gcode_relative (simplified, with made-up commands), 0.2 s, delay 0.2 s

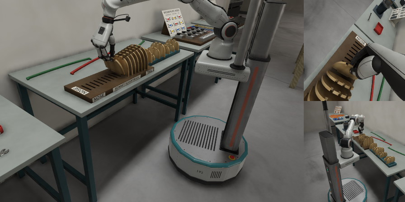R 654 415 960, -2 -39 -92, 23 89 -38, 3, tips 21 55 176, 34 79 178, 9 79 178, -14 60 79, -31 60 72. Base. Camera 26 1444 1381, 28 -81 -51, -93 -36 6

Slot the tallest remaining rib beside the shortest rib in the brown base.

G91 G1 X-0.2 Y-0.8 Z0.2 A0.0 B0.0 C0.0 S0.0
